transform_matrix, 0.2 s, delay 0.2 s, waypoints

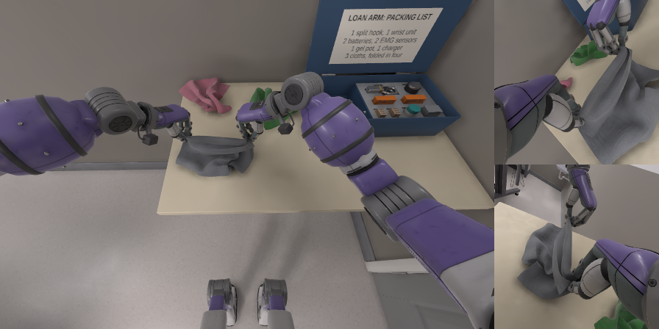R 515 -4 835, 1 5 -100, 40 92 5, 1, tips 16 35 124, 21 50 126, 6 51 126, -13 47 122. L 515 186 835, 5 -4 -100, -83 55 -6, 0, tips 16 -38 125, 22 -50 126, 7 -48 125, -12 -47 122. Base. Head 0 60. Camera 156 0 1286, 50 0 -87, 0 -100 0
right matrix: -0.917 0.398 0.014 0.515 0.398 0.916 0.050 -0.004 0.007 0.051 -0.999 0.835; gripper: 0.001; thumb: 0.016 0.035 0.124; index: 0.021 0.050 0.126; middle: 0.006 0.051 0.126; ring: -0.013 0.047 0.122
left matrix: -0.556 -0.830 0.049 0.515 -0.831 0.554 -0.038 0.186 0.005 -0.062 -0.998 0.835; gripper: 0.000; thumb: 0.016 -0.038 0.125; index: 0.022 -0.050 0.126; middle: 0.007 -0.048 0.125; ring: -0.012 -0.047 0.122
base: 0.000 0.000 0.000
head: -0.001 1.049

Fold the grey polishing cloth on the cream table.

right matrix: -0.918 0.395 0.025 0.547 0.396 0.917 0.059 -0.004 0.001 0.064 -0.998 0.809; gripper: 0.000; thumb: 0.018 0.067 0.110; index: 0.019 0.031 0.116; middle: 0.005 0.041 0.120
left matrix: -0.526 -0.850 0.024 0.548 -0.850 0.526 -0.019 0.186 0.004 -0.030 -1.000 0.809; thumb: 0.019 -0.070 0.108; index: 0.018 -0.029 0.116; middle: 0.005 -0.039 0.120
head: -0.005 1.048
